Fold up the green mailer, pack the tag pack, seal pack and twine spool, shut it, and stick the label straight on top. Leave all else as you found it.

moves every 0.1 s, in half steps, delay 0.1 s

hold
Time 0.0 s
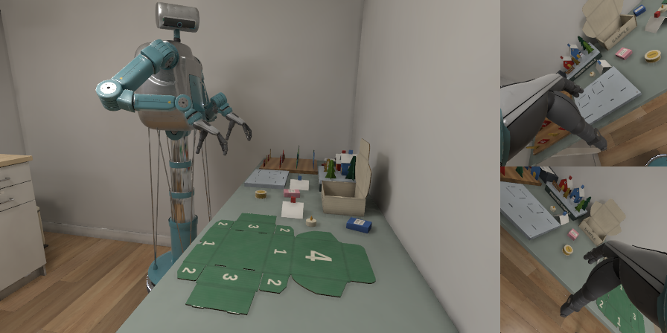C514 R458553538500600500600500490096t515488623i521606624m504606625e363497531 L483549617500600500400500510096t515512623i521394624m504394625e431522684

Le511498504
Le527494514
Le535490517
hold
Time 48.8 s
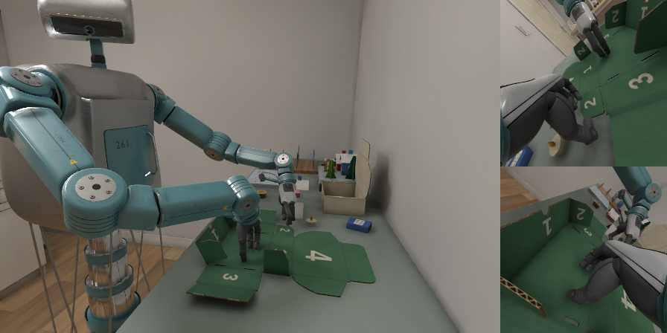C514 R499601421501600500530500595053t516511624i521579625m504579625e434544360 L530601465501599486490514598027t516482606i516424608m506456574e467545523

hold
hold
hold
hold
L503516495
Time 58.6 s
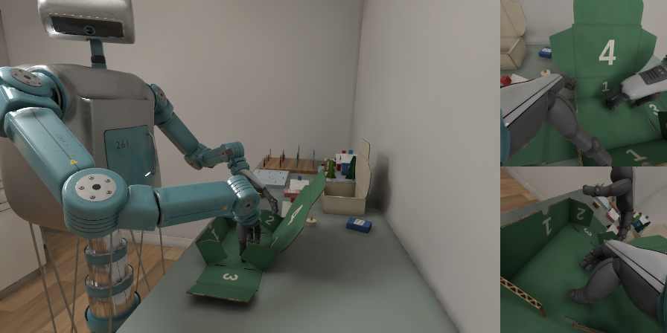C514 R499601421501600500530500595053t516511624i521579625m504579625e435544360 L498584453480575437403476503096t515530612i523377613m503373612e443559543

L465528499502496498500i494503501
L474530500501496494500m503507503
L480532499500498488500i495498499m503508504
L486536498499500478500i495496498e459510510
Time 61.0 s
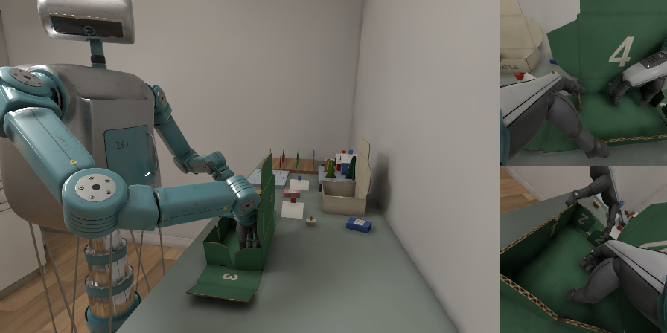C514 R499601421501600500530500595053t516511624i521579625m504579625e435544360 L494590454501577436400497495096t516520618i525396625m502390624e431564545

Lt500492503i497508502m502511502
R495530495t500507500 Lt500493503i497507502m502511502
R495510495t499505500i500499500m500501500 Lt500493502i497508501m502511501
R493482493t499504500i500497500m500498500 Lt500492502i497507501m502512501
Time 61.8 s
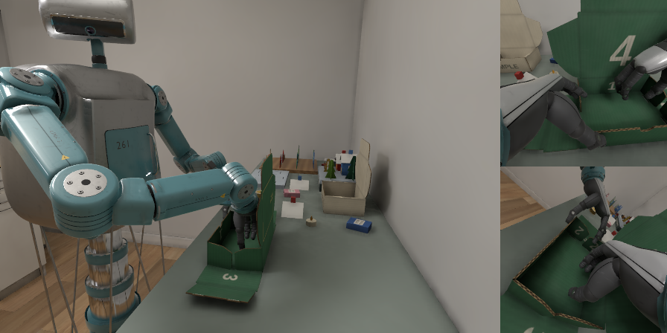C514 R496589419501600503529497596043t515518624i521575625m504577625e433540354 L494590454500577437400496495089t516508622i523411628m502397624e431564545

R473422429512496498500t499491501i500506501 Lt499502500i498495499m502507501
R466446410512496498500 Lt499503500i498494499
R466476398510498500500m500502501 Lt499504500i498493499m502506501
R467502394510498500500 Lt500504499
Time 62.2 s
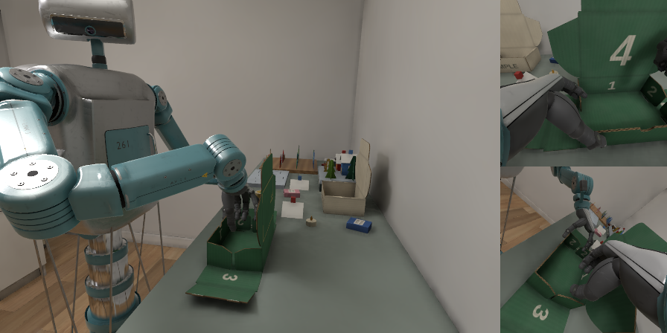C514 R490572406503599510526489596040t515520624i521575625m504575625e425534341 L494590454500577437400496495090t516510622i523412627m502397624e431564545

R472530397510496498500 Li498493498
R475552403510496498500 Lt500502499m502506501
R479576416510496498500
R484590434510496498500e472522500 Li498493499
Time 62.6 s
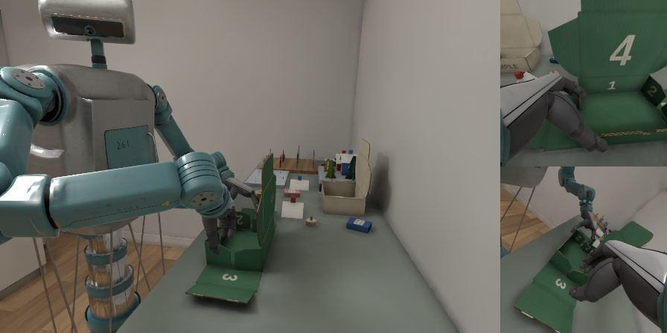C514 R483576384504598518524481595043t515518624i521576625m504576625e411534332 L494590454500577437400496495096t515515621i523411627m502397624e431564545

R490588459510496498500e490526512
R495576481510498496500e499528518
R499546494 Lt501500500
Li498494499
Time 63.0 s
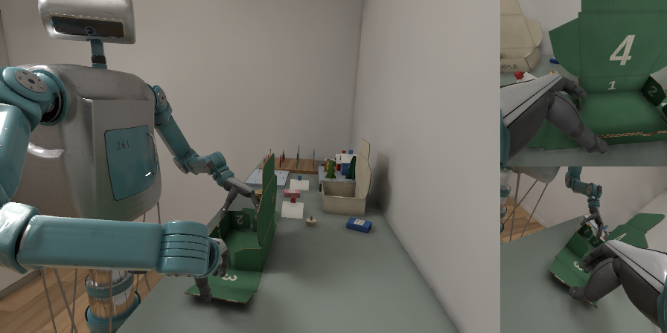C514 R481594375506596526521473594043t515518624i521576625m504576625e408540334 L494590454500577437400496495096t515516621i523409627m502396624e430564545

hold
hold
hold
hold
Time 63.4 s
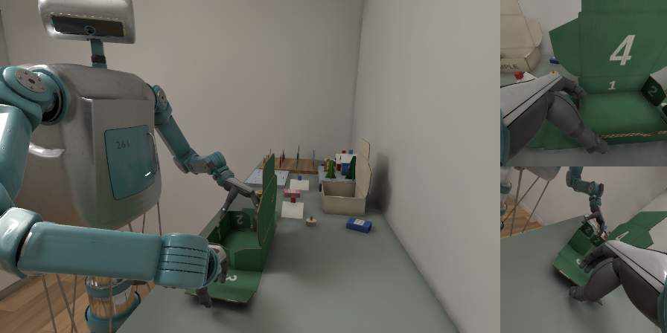C514 R481596375506596526521473594043t515518624i521576625m504576625e408541335 L494590454500577437400496495096t515516621i523409627m502396624e430564545

hold
R500512514
R501518530
R503500534
R506474527498502502500
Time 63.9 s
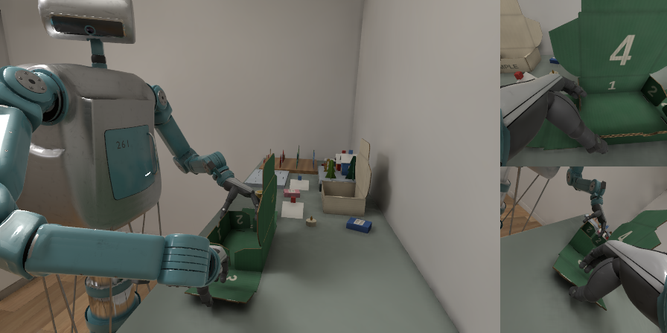C514 R481598378506596526521473594044t515517624i521576625m504576625e408542336 L494590454500577437400496495096t515516621i523409627m502396624e430564545

R508450527496502501500
R507434531494500501500
R509428541494500501500t500501501
R512430553492500503500
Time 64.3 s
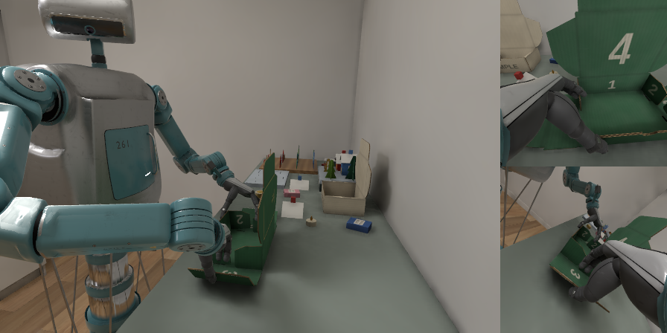C514 R482586385506597523522477595044t515516624i521576625m504576625e409539334 L494590454500577437400496495096t515516621i523409626m502396625e430564545

R514438565492500503500
R517448572492500501500t501503500
R519460580492500501500t501504500e552488522
R520472586492500503500t501505499e558490531
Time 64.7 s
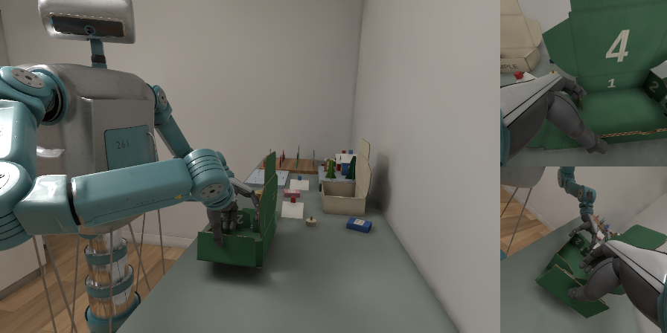C514 R485574398504599517522483596046t515515625i521576625m504576625e416536336 L494590454500577437400496495096t515516621i523407626m502397625e430564545

R520486586492500503500t500505499
R519496580492500501500t500505499
R515508567
R509510543496500499500
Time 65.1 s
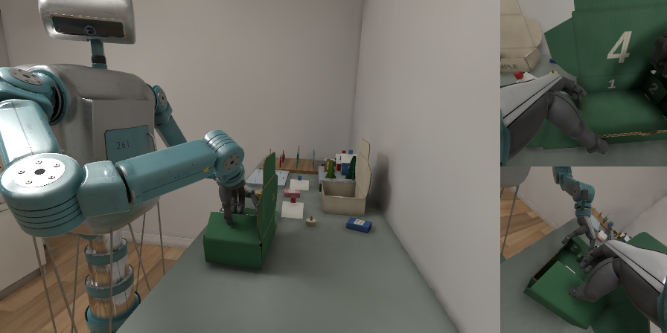C514 R489571416502599511522489597042t516518624i521576625m504576625e428535344 L494590454500577437400496495096t515516621i523408626m502397625e430564545

R496492490495500497500
R484472438495500493500t499501500
R477470408493500491500
R475480405492500489500
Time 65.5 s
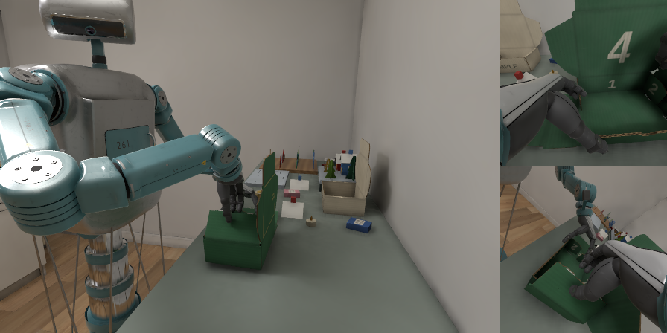C514 R488568410506600507522492597041t515519624i521576625m504576625e428533343 L494590454500577437400496495096t515516621i523408626m502397625e430564545

R473492405492500489500t500499500
R473502403493500491500t500498500
R475510403493502491500
R475514407493502491500e433474460
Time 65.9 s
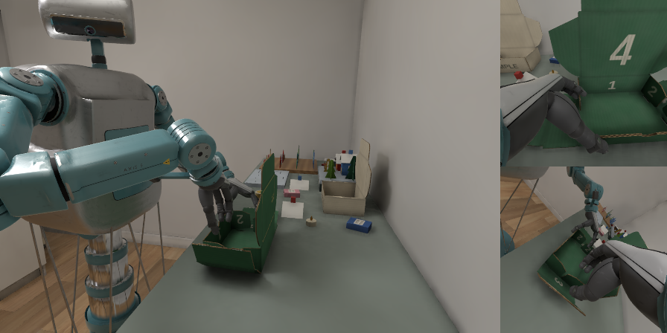C514 R482567390514599501522496597042t515519624i521576625m504576625e414529331 L494590454500577437400496495096t515516621i524408626m501397625e430564545

R478516425491500491500e447474470
R483518444493500493500
R490542459495500495500
R495562470498500498500
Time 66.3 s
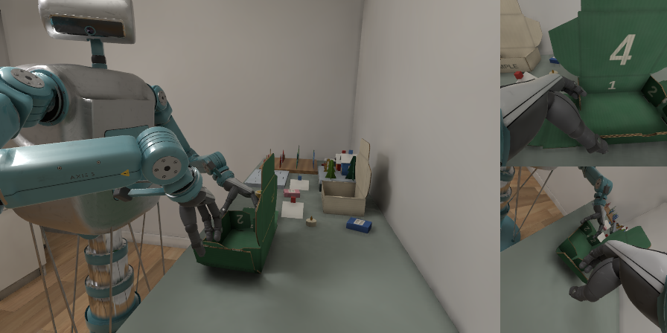C514 R478571375520598496523500597043t515518624i521576625m504576625e402524324 L494590454500577437400496495096t515516621i524408626m501397625e430564545

R503550508
R512524549
R515500572
R516488578m500502500
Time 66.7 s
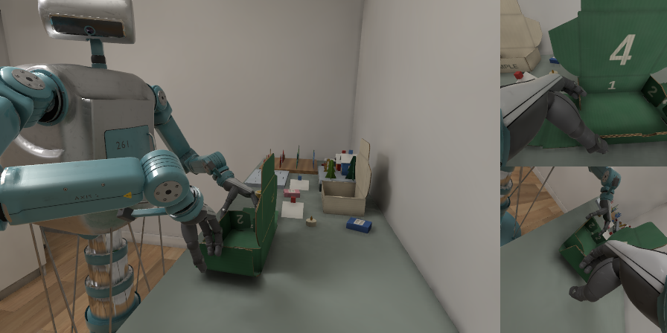C514 R479579379520598495522500597042t515518624i521576625m504574625e402528326 L494591454500577437400496495096t515516621i524408626m501397625e430564545

R517484580
R519484582m500503500
R519488584
R517494580
